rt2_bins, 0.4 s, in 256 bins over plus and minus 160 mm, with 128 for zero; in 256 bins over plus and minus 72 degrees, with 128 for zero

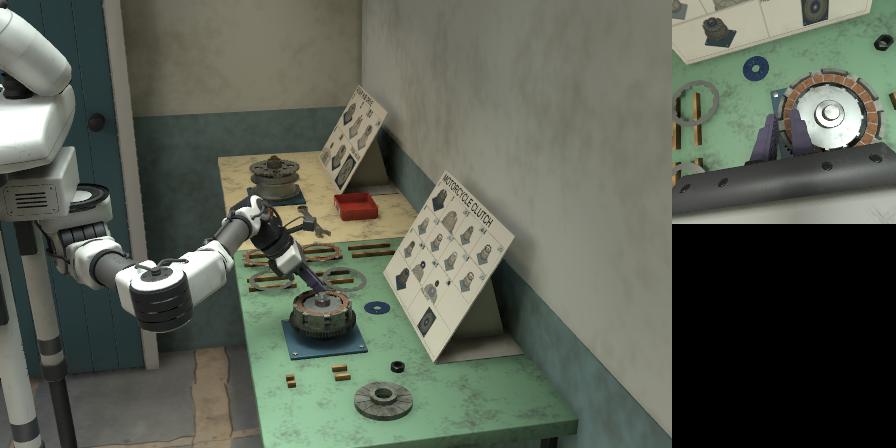R 713 1 96, 62 0 -79, 0 -100 -1, 16. Base. Camera 483 -1480 848, 17 91 -38, 98 -18 -1

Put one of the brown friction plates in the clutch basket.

0 128 128 128 128 128 128 182 128 128 128
